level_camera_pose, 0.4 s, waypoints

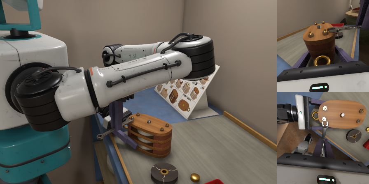R -74 420 709, 0 100 0, 74 0 -67, 13. L 23 519 772, 76 31 -57, -60 0 -80, 98. Base. Camera 552, 0 38 93, 100 -1 0
R481605427500600500574500433013 L506630443576531443440500420098 B500500500

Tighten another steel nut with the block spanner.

R493605423500600500598500482000 L506630443577531444441500420088
